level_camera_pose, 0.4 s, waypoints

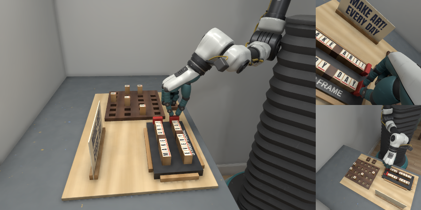R 59 309 575, 0 100 0, -99 0 -12, 0, tips 15 37 125, 16 57 126, 6 44 74, -10 40 66, -22 39 60. Base. Camera 387, 1 45 89, 100 -3 0
R515577394500600500401500488000t500500500i500500500m500500500r500500500l500500500 B500500500

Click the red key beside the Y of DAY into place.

R515580394500600500401500488001t499499500
